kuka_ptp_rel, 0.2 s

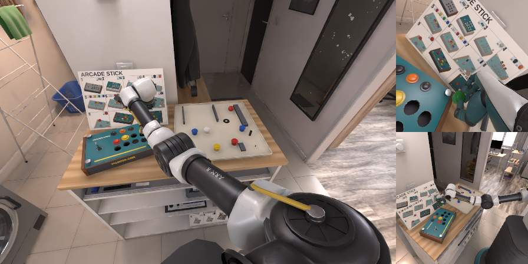R joints 64 0 40 -10 -67 15, 730 -253 112, -1 -1 -100, 97 -24 -1, 10, tips 18 29 107, 18 63 108, 6 45 62, -10 43 56, -22 42 51. Torso joints 364. Base. Head -38 42. Camera 72 -54 611, 57 -46 -69, -61 -79 2

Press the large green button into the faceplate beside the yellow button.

PTP_REL {A1 -2.73, A2 -2.08, A3 5.78, A4 3.29, A5 -2.25, A6 -7.32}
GRIP(0.0)
